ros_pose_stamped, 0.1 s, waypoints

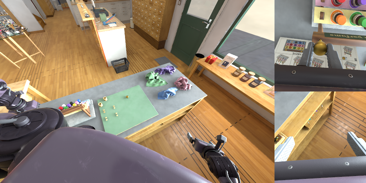R 369 -259 233, 64 0 -77, 1 -100 0, 110. L 76 712 268, 0 0 -100, 76 -65 0, 26. Base. Camera 119 34 835, 56 25 -79, 41 -91 0
right_pose: {position: {x: 0.3686, y: -0.2589, z: 0.2334}, orientation: {x: 0.940, y: 0.004, z: 0.342, w: 0.001}}
right_gripper: {position: 0.1100}
left_pose: {position: {x: 0.0765, y: 0.7117, z: 0.2676}, orientation: {x: 0.908, y: 0.418, z: 0.001, w: 0.002}}
left_gripper: {position: 0.0263}
base: {forward: 0.0000, left: 0.0000, turn_left: 0.000}

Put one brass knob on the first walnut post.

right_pose: {position: {x: 0.3691, y: -0.2589, z: 0.2333}, orientation: {x: 0.940, y: 0.004, z: 0.342, w: 0.001}}
left_pose: {position: {x: 0.0778, y: 0.7121, z: 0.2617}, orientation: {x: 0.908, y: 0.418, z: 0.001, w: 0.002}}
left_gripper: {position: 0.0007}
